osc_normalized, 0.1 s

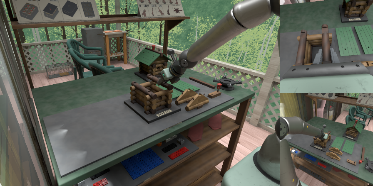R 586 82 149, 71 -1 -71, -1 -100 1, 26. Camera -55 643 504, 75 -50 -44, -55 -83 0

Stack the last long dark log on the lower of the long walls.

[0.005, -0.005, -0.020, 0.011, -0.007, 0.014, 0.67]
